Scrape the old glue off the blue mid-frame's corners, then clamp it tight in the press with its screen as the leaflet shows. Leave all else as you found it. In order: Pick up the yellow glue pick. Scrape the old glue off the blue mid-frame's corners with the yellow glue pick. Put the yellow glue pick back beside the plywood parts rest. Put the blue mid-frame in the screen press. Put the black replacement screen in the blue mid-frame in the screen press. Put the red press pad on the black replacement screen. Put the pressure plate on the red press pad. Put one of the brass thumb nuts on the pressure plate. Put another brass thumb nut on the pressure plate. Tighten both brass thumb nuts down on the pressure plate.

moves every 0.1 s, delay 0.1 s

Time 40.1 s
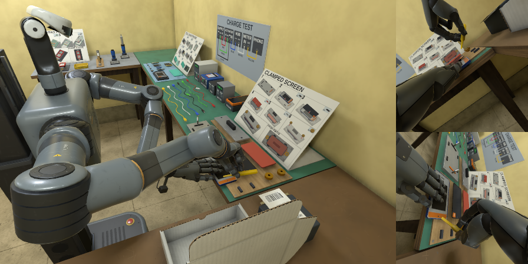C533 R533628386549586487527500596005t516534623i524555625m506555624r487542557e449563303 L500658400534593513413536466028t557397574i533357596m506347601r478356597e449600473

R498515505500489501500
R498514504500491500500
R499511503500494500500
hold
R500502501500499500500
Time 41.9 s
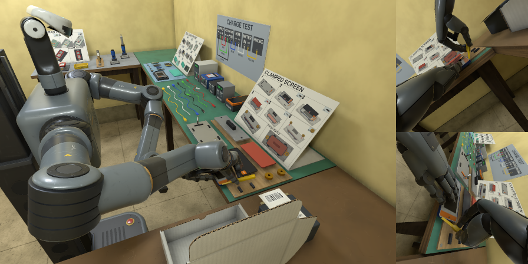C533 R533637387549587494511500599005t516534623i524555625m506555624r487542557e452564305 L500658400534593513413536466028t557397574i533357596m506347601r478356597e449600473

hold
hold
R502502501
R503503502
hold
hold
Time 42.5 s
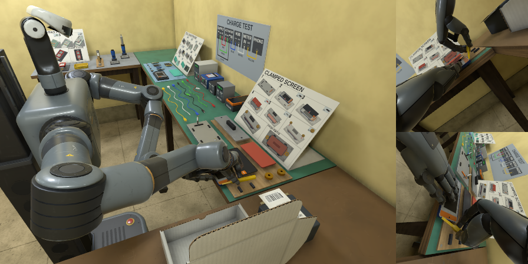C533 R533638388549587494511500599005t516534623i524555624m506555624r486543557e453564305 L500658400534593513413536466028t557397574i533357596m506347601r478356597e449600473

hold
Lr501501502
hold
hold
R498501499 Lr501500500
R495502499 Lr501501501
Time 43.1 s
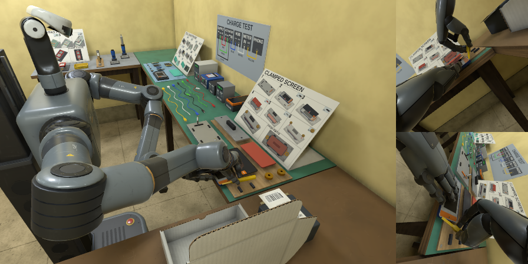C533 R533638387549587494511500599005t516534623i524555624m506555624r486543557e453564305 L500658400534593513413536466028t557397574i533357596m506347601r478356597e449600473

R494502500 Li499502503
R494501502 Lr501500500
R496501504 Lr501501501
R498501505 Li499501501
R500501502 Li499502502
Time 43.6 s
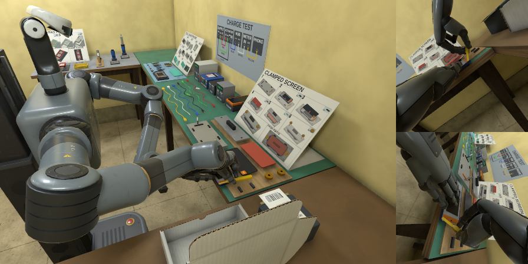C533 R530638388549587494511500599005t516534623i524555624m506555624r486543557e452564304 L500658400534593513413536466028t557397574i533357597m506347601r478356597e449600473

R502501497
R505501495 Li499502502
R507501496
R508501499
R508501501
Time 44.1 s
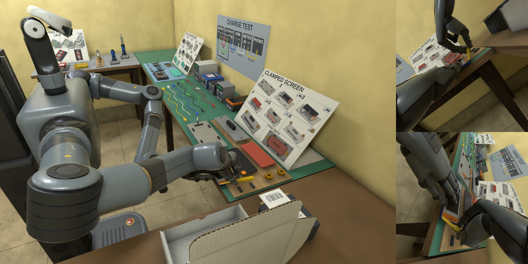C533 R532638387549587494511500599005t516534623i524555624m506555624r486543557e452564304 L500658400534593513413536466028t557397574i533357596m506347601r478356597e449600473

R503501501
R497501499
R493501499
R493501502
R496501504t507536482i498481491m500481488
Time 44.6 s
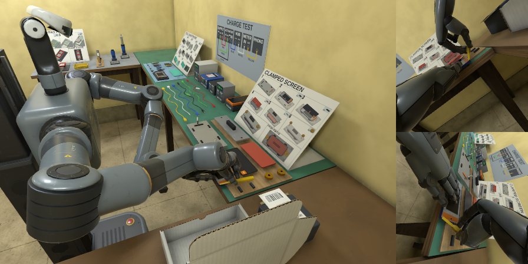C533 R531638388549587494511500599005t516534623i524555624m506555624r486543557e452564304 L500658400534593513413536466028t557397574i533357596m506347601r478356597e449600473

R498501505
R500501502
R502501497 Lr501502502
R505501495
R507501496
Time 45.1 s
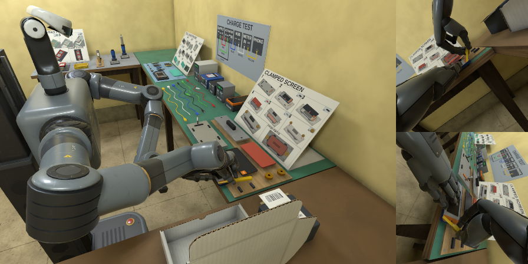C533 R530638388549587494511500599004t517534623i524555625m506554624r486543557e452564304 L500658400534593513413536466028t557397574i533357596m506347601r478356597e449600473

R509501499
R509501501e506497504
R505501502
Lr501501501
R501501500 Lr501501501
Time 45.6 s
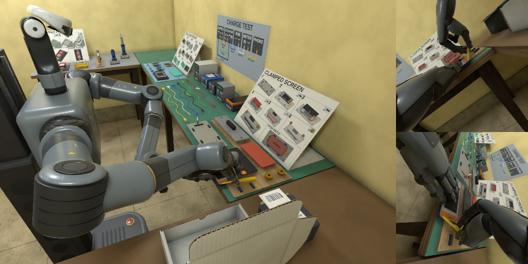C533 R533638388549587494511500599004t517534623i524555624m506554624r486543557e454563306 L500658400534593513413536466028t557397574i533357596m506347601r478356597e449600473

Li499502502r501501501
Lr501501502
hold
Lr501501502
Lr501501501
R501500500 Lr501502502
R503495501500499500500
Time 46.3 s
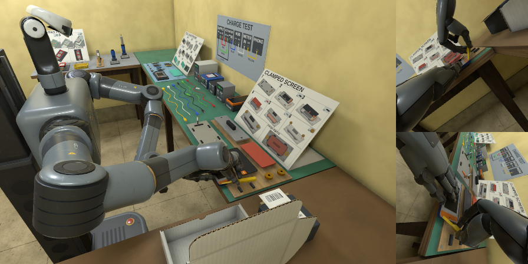C533 R533638388549587494511500599004t517534623i524555624m506554624r486543557e454564306 L500658400534593513413536466028t557397574i533357596m506347601r478356597e449600473

R508490504500498499500 Lm500509510r501501501
R517491509500495496500 Li499502503r501501501
R524496512500493495500 Lr501501501
R523500512500494495500 Lm500508509r501501501
R518503509500496496500 Li499502502r501501501
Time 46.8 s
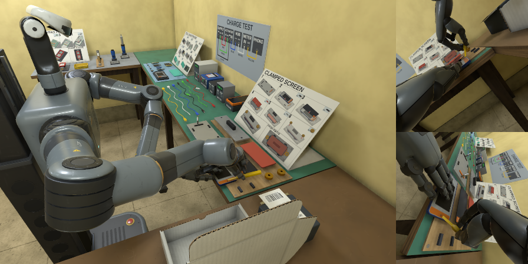C533 R540635391554584497505500600004t517534623i524555625m506553623r486543557e458563308 L500658400534593513413536466029t557397574i533357597m506347602r478356597e449600473

R510506504 Li499501501m500510510r501501501
R504508502500499499500 Lr501501501
R504507501 Li499502502m500509509r501501501
R506503503 Lm500508509r501501501
R506501505 Lm500508508r501501502
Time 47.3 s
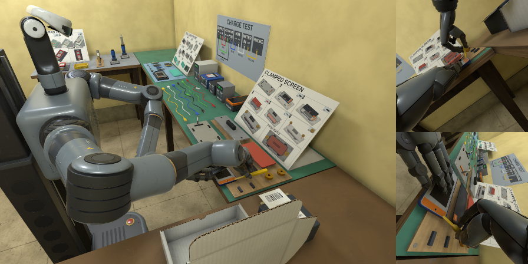C533 R545637394557582499501500600004t517534623i524555625m506554623r486543557e462564311 L500658400534593513413536466028t557397574i533357596m506347602r478356597e449600473

R504501506 Lr501501502
R502501506
R500501507t505536482m500483490 Lm499508508r501501501
R501501502 Li499501501r501500500
R502501496 Lm499507507r501500500
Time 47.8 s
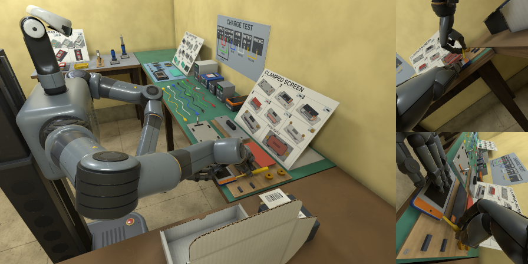C533 R546637396557582499501500600004t517534623i524555625m506553623r486543557e465565313 L500657400534593513413537466028t557397574i533358597m506348603r478356598e449600473

R501501492 Lr501500500
R499501493 Lm499507506
R497501495 Lm499507506r500500499
R497502497 Lm499506505
R500502499 Lm499505504
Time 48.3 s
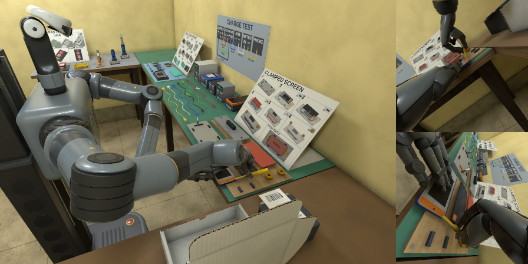C533 R546637394557582499501500600004t517534623i524555625m506553624r486543557e463565312 L500657400534593513413537466027t557397574i533358597m506348603r478356597e449600473

R504501502 Lm499504503
R506501504 Lm499503502
R505501506 Lm499502501
R502501507 Li499501502m499502500
R500501507 Li499501502m499501499r500501501
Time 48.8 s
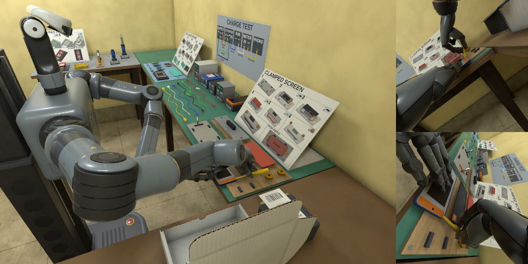C533 R547638395557582499501500600004t517534623i524555625m506554624r486543557e464565313 L500658400534593513413536466028t557397574i533358597m506347602r478356596e449600473

R500501502 Li499501502m499500498
R502501496 Lm499500497
R502501493e497496499 Lr500501502
R500501493 Lm499499496r500501502
R497501495 Li499503503m499500497r500501502
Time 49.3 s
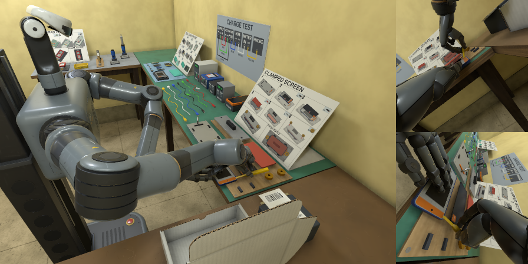C533 R547638395557582499501500600004t516534623i524555625m506554624r486543557e464564313 L499658400533593513413536466030t557397574i533356595m506345598r478355595e449601473

R495501496 Lm500502501
R500501499 Li499503503m500503505r500502503
R504501502 Li499503504m500501504
R506501504 Li499503504m500501504
R505501506 Li499504505r500501502
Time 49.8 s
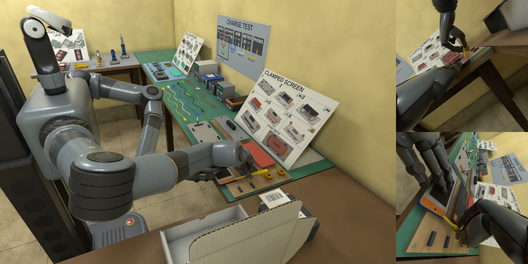C533 R545638394557582500501500600004t517534623i524555625m506554624r486543557e463564312 L499658400533594513413535466030t557397574i534356594m506346598r478354595e449601473

R502501507 Li499504505
R499501507 Li499504505m500502504r500502503
R499501505 Li499504505m500503504r500503503
Li499504504m500504505
Li499504504m500504505r500502502
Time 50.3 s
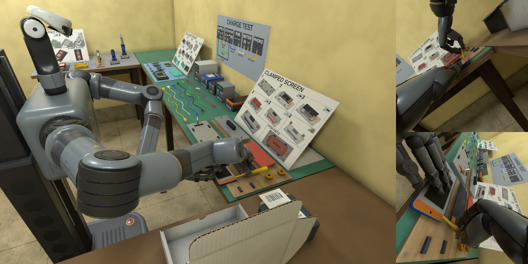C533 R546638397557582499501500600004t516534623i524555625m506554624r486543557e465564313 L500658400533593513413535466030t557397574i533356595m506345599r478354596e449601473

Li499504504m500503504r500503503
Li499504504
Li499504504m500503503
Li499504504m500504504r500503504
Li499504505m500503504
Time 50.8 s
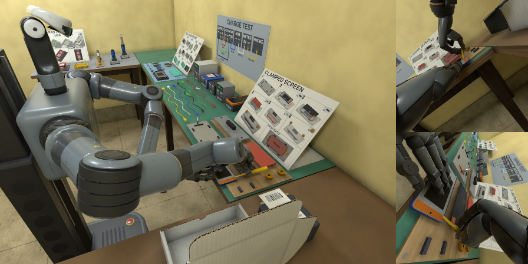C533 R546638397557582500501500600004t516534623i524555624m506554624r486543557e465565313 L500658400533593513413536466029t557397574i533357596m506345600r478355596e449601473

Li499505505m500505505r501504504
R503501497 Lr500503503
R505502495 Lm500505505
R504502493 Li499504505m500505505r500503503
R500502493 Li499503504m500505506
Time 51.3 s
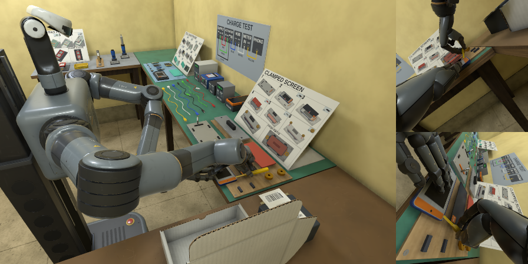C533 R547638396557582500501500600004t516534623i524555625m506554624r486543557e465564313 L500658400533593513413536466029t557397574i533358596m506346600r478356597e449600473

R496501494 Li499504505
R495501497 Li499504505r501503504
R500501499 Li499504505r501504504
R505501502 Li499504505m500506506r501503504
R506501504 Li499504505
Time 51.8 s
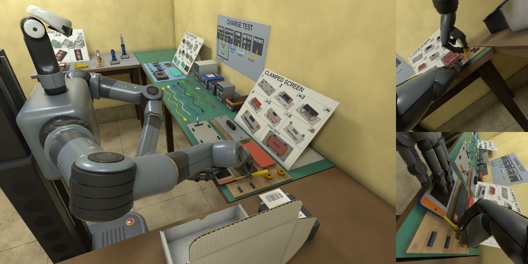C533 R546638394557582500501500600004t516534623i524555625m506553624r486543557e463564312 L500658400533593513413536466029t557397574i533357596m506346600r478356597e449600473

R505501506 Li499504504m500506506
R502501507 Li499505505
R499501507 Li499505505m500506507
R499501505 Li499504504r500503502
Li499504504
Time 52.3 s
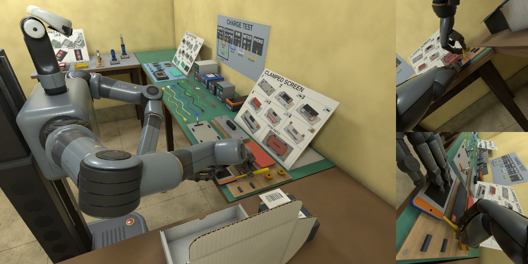C533 R547638397557582499501500600004t516534623i524555624m506554624r486543557e465565314 L500658400534593513413536466028t557397574i533358597m506347601r478356597e449600473

Li499504504
hold
Li499503504
Li499503504r500502502
Li499503504
Li499503503r500501503
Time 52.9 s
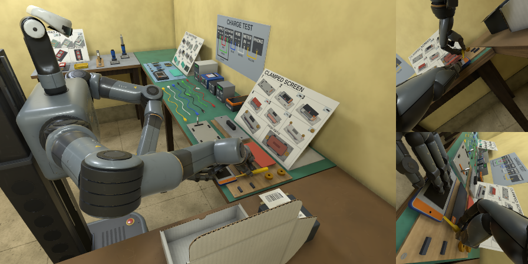C533 R547638398557582499501500600004t516534623i524555624m506554624r486543557e466565314 L500658400534593513413536466029t557397574i533357597m506347601r478356597e449600473

R501501499 Li499504504
R502501497 Li499504503r501503504
R503502495 Li499503503m500507507r501505505
R503502493 Li499503503r501505505
R500501493 Li499504504r500503503
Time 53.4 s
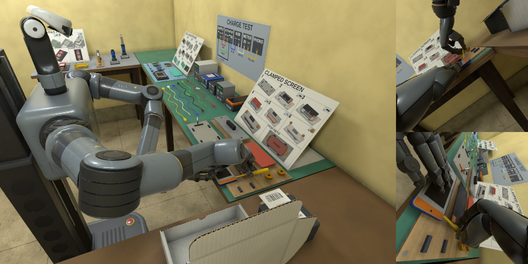C533 R547638397557582500501500600004t516534623i524555625m506554624r486543557e465565314 L500658400534593513413536466028t557397574i533358596m506347601r478356598e449600473

R497501494 Li499504504r500502502
R495501496 Li499503503
R500501499 Li499503504
R505501502 Li499503504
R506501505 Li499503504
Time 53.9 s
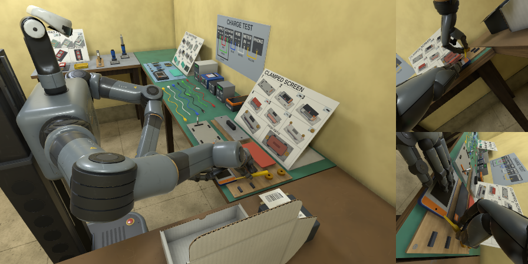C533 R546639394557582500501500600004t516534623i524555625m506553624r486543557e463565312 L500658400534593513413536466028t557397574i533358597m506347601r478356597e449600473

R504501506 Li499503504r500502502
R501501507 Li499503504
R500500506 Li499503504
R501500502 Li499503504
R502501496 Li499505505
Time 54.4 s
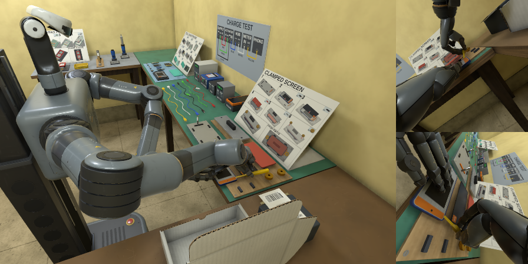C533 R547639397557582499501500600004t516534623i524555625m506553624r486543557e466565314 L500658400534593513413536466028t557397574i533357597m506347601r478356597e449600473

R501501493 Li499506506
R499501493 Li499506505
R497501495t507535482m500484490 Li499502502m500507507
R496501497 Li499502502
R500501499 Li499502502
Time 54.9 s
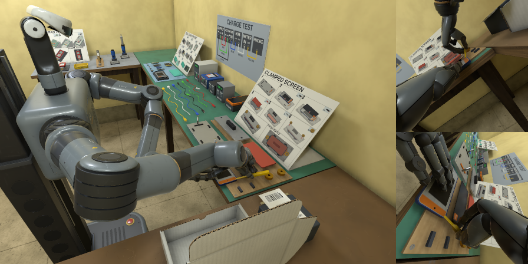C533 R547639395557582499501500600004t516534623i524555625m506553624r486543557e464565312 L500658400534593513413536466028t557397574i533358597m506347601r478356597e449600473

R505501501 Li499502503m500507508
R506501504 Li499502503r500501502
R504500506 Li499503503
R501501508 Li499503503
R500501507e503499503 Li499502502r500501501
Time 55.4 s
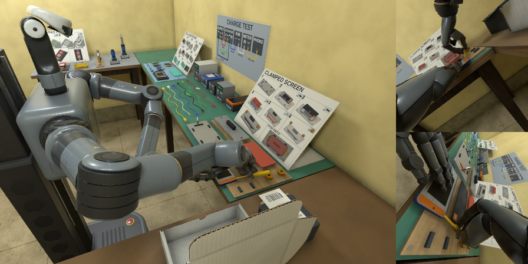C533 R547639396557582499501500600004t516534623i524555625m506553624r486543557e465565313 L500658400534593513413536466029t557397574i533357596m506347601r478355597e449600473

R500501504e501496502 Li499502503
R500500502e500497501 Li499503503
Li499503503r500501500
Li499502502
Li499503503r500502502
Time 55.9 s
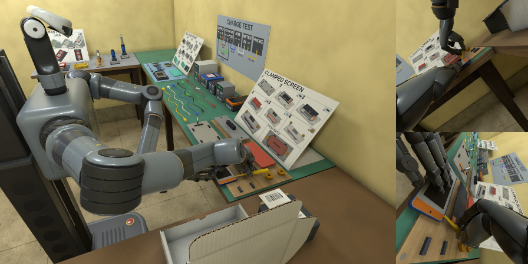C533 R547639398557582500501500600004t516535623i524555625m506553624r486543557e466564314 L500658400534593513413536466029t557397574i533357596m506347601r478355597e449601473

Rt507535483i498479490 Li499503503r501503503
Li499503503
Li499503504
R500500501 Li499503503m500508508r500502502
R499495503500499500500 Li499503504
R497491508500498499500 Li499503503m500508508
R492492520501496498500 Li499503503r500501502
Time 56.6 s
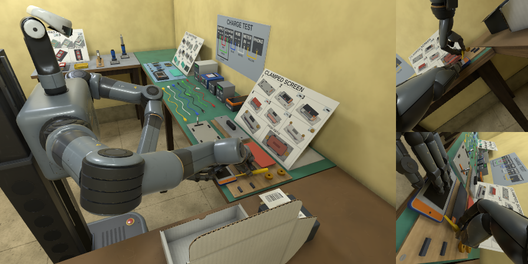C533 R547638398557582500500500600004t517535623i524556625m506553624r486543557e466564314 L500658400534593513413536466028t557397574i533358596m506347601r478356597e449600473

R487496533501493497500 Li499503503
R483498542500491496500 Li499503504r501502503
R481498546500491495500 Li499503504
R481498545501491496500 Li499503504
R483499540501491497500 Li499503503
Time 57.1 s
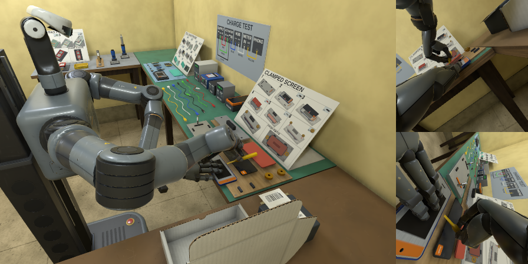C533 R539635416561579508487500599004t517535623i524556625m506553624r486543557e471566319 L500658400534593513413536466028t557397574i533357597m506347601r478356597e449600473

R487501531501493497500 Li499503503m500508509
R492503521501496498500 Li499503503
R496506511501498499500 Li499502503
R499508504 Li499502503m500507507
R500507501 Li499502503
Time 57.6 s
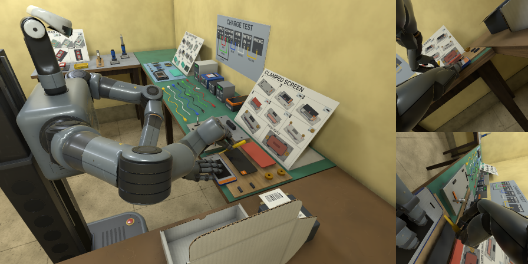C533 R533636431563576515477500597004t517535623i524556625m506553624r486543557e476571324 L500658400534593513413536466028t557397574i533358597m506347602r478356597e449600473

R501503500 Li499503503r500502502
Li499504504m500508508
Li499504504
Li499502502r500501502
Li499502502
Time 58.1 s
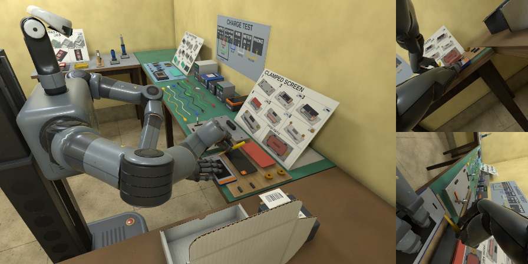C533 R533638432563576515477500597004t517535623i524556625m506553624r486543557e477572324 L500658400534593513413536466028t557397574i533358597m506347601r478356597e449600473

Li499502502
Li499502502r501504504
Li499502502r501502501
R500500503 Li499502502r501504503
R499500505 Li499502502r500501501
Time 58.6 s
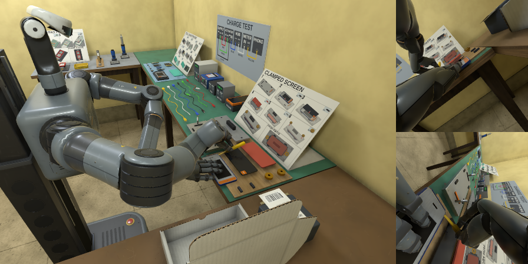C533 R533638431563576515477500597004t517535623i524556625m506553624r486543557e477572324 L500658400534593513413536466028t557397574i533358596m506347601r478356597e449600473

R497501505 Li499502503r501502502
R495501503 Li499503503
R494500501 Li499502503r500501501
R495500499 Li499502503r501502502
R499501500 Li499502503
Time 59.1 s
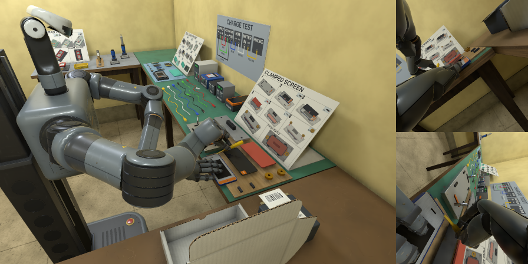C533 R530638433563576515477500597004t517535623i524556625m506553624r486543557e477573325 L500658400534593513413536466028t557397574i533357596m506347601r478356597e449600473

R504501501 Li499502502
R507501501 Li499501501r501502503
R507501498 Li499501501
R506501495 Li499502502
R504500494 Li499503503m500509509r501501502
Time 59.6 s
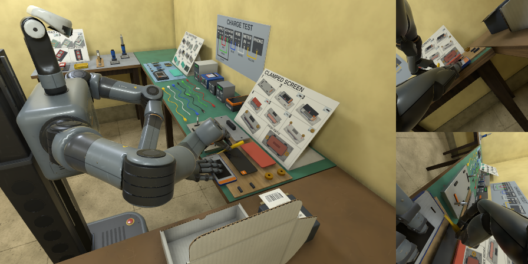C533 R532638433563576515477500597004t517535623i524556625m506553624r486543557e477573325 L500658400534593513413536466029t557397574i533357596m506347601r478356597e449600473

R501501499 Li499503503
R499501504 Li499502503
R497501506 Li499502502r501503503
R495500504 Li499502502r501504504
R494501501 Li499502502r501503503
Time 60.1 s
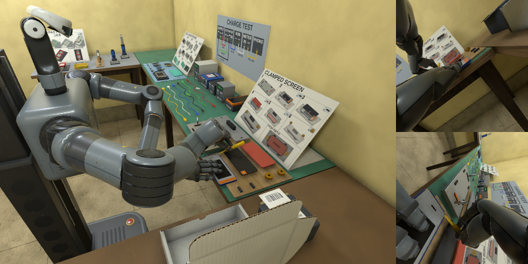C533 R532638433563576515477500597004t517535623i524556625m506553624r486543557e477573325 L500658400534593513413536466028t557397574i533357597m506347601r478356597e449600473

R495501498 Li499502502r501501501
R500501499 Li499502502
R505501501 Li499502502
R507501501 Li499503503
R506501499 Li499503504r501501501
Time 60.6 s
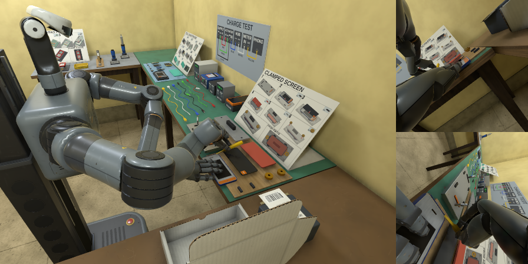C533 R531638433563576515477500597004t517535623i524556625m506553624r486543557e477573325 L500658400534593513413536466028t557397574i533358596m506347601r478356597e449600473

R506501495 Li499503504
R505501493t506534484i498478489 Li499503504
Li499502503
R501500499 Li499502502
Li499502502
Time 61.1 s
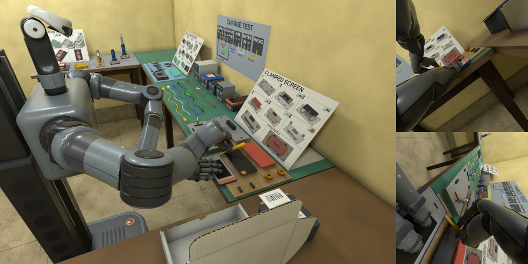C533 R533638431563576515477499597004t517535623i524556625m506553624r486543557e477572324 L500658400534593513413536466028t557397574i533357597m506347601r478356597e449600473

Li499501501m500508509
Li499502502
Li499502503
Li499502503m500508508
Li499503503m500507508
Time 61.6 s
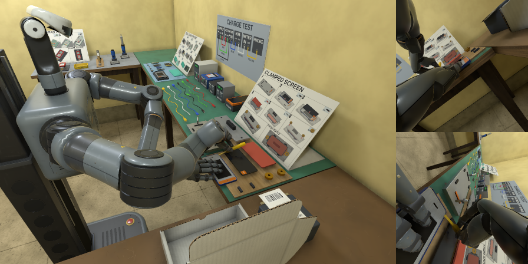C533 R533638431563576515477500597004t517535623i524556625m506553624r486543557e477572324 L500658400534593513413536466029t557397574i533357596m506347601r478356597e449600473

R501501501 Li499502502
R500501504 Li499501501m500508508
R498501507 Li499503502m500511510
R496501507 Li499503503r501502502
R495500504 Li499503503m500509508
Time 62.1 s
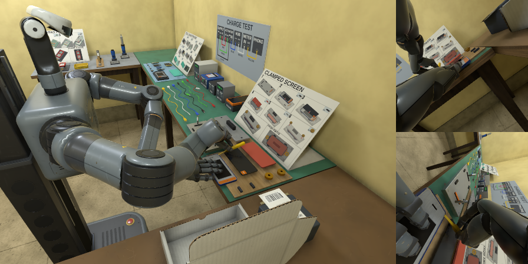C533 R532638433563576515477500597004t516534623i524555625m506553624r486543557e477573325 L500658400534593513413536466029t557397574i533357596m506347601r478356597e449601473

R494500500 Li499504504
R495501498 Li499503504m500509509
R500501499 Li499502503m500508509r501502502
R504502501 Li499502503
R507501501 Li499502503m500509509r501502503
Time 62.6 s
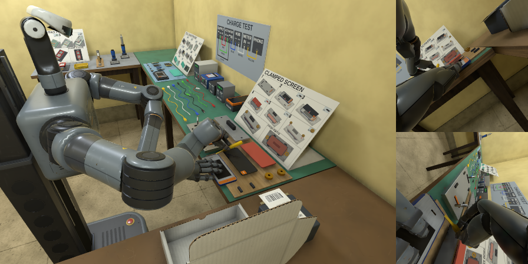C533 R530638433563576515477500597004t517534623i524556625m506553624r486543557e477574324 L500658400534593513413536466028t557397574i533358597m506347601r478356597e449600473

R507501498 Li499502503m500508509r501502503
R506501495 Li499502502
R505501494 Li499502502r501501502
R503501496 Li499502502r501501501
Li499501501m500509509
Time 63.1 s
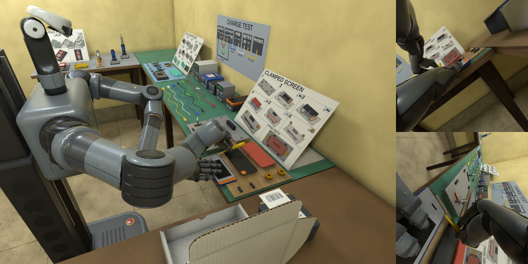C533 R533638432563576515477500597004t517534623i524556625m506553624r486543557e477573325 L500658400534593513413536466028t557397574i533358598m506347602r478356598e449600473

R501501500 Li499501500r501505505
Li499501500r501500499
Li499500499m500508507
Li499500499m500507506r500499498
Li499500498r500499498
Li499500497m500506506r500499497
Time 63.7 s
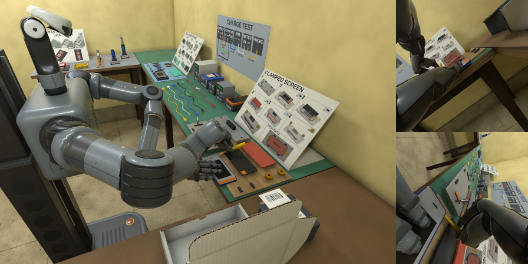C533 R533638432563576515477500597004t516534623i524556625m506553624r486543557e477573324 L500657400534593513414537466027t557397574i533359599m506349603r478357599e449600473

Li499499496
R499501503 Li499499496r500500498
R497501505 Li499500497
R495501505 Li499501501r501502501
R495501503 Li500501503r501502501
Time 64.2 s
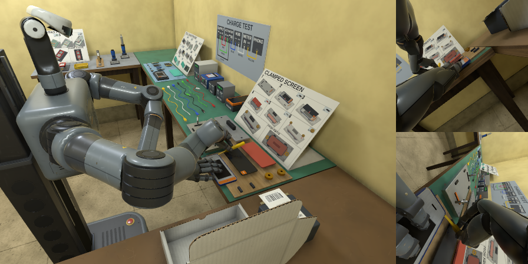C533 R532638433563576515477500597004t516534623i524555625m506553624r486543557e477573325 L500658400534593513413536466029t557397574i533357594m506347600r478356595e449601473

R495501501 Li500500502r501501501
R495501499m500485491 Li500500502
R499501499 Li500501502r501500500
R505501501 Lr501501501
R508501501 Li500501502r501501502
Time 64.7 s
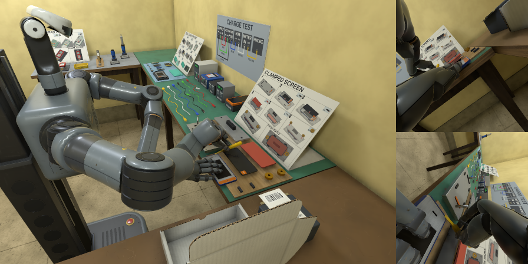C533 R529638433563576515477500597004t516534623i524556625m506553624r486543557e477574324 L500658400533593513413536466029t557397574i533357595m506347601r478356595e449601473

R507501499 Lr501501502
R506501495 Lm499509509r501501502
R505502494 Lr501502503
R502502498 Li500502502r501502504
R499501504 Lm499509509r501501503
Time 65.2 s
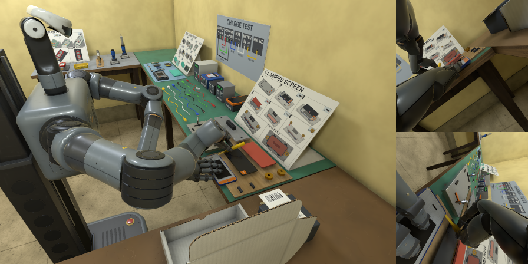C533 R532638432563576515477500597004t516535623i524556625m506553624r486543557e477573324 L500658400534593513413536466029t557397574i533357596m506347601r478356596e449601473

R496501506 Li500501501
R495501504 Li500501502m499509510r501500501
R495501501 Lr501504504
R495501499 Li500501501r501501501
R499501500 Li500504504r501504505
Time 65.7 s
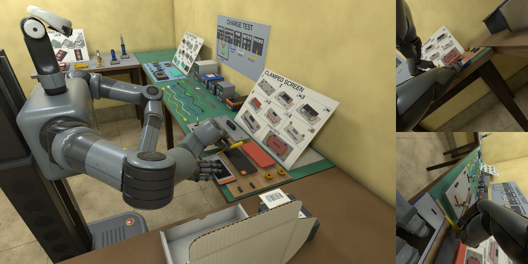C533 R530638434563576515477500597004t516535623i524555625m506553624r486543557e477574325 L500658400534593513413536466029t557397574i533357596m506347602r478356598e449601473

R505501501 Li499505505m499508508r500500499
R508501500 Li500500499
R508501498
R506501495 Li500499498m499507507r500499499
R505501494 Li500500498m499507507r501500500
